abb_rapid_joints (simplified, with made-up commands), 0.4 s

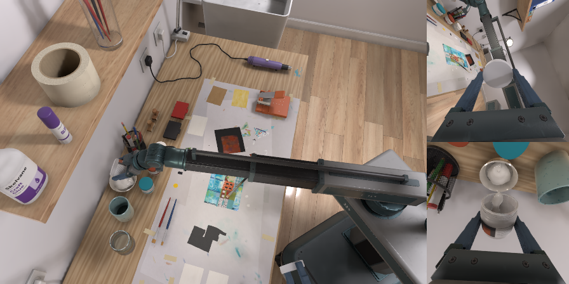R joints 38 190 190 0 -44 0, 802 -755 149, 57 -44 -69, 61 79 0, 66. L joints -9 59 43 90 -96 165, 487 -141 315, -26 -97 0, -25 7 97, 65. Torso joints 586. Camera 741 -158 1252, -25 -41 -88, -87 50 1
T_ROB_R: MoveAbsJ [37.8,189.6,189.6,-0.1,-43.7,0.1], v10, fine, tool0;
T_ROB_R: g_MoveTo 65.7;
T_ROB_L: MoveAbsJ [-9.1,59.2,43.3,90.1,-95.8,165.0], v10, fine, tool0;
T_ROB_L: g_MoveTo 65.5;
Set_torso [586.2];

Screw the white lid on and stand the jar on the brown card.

T_ROB_R: MoveAbsJ [37.9,190.8,190.8,0.0,-45.1,0.1], v20, fine, tool0;
T_ROB_R: g_MoveTo 56.2;
T_ROB_L: g_MoveTo 55.6;
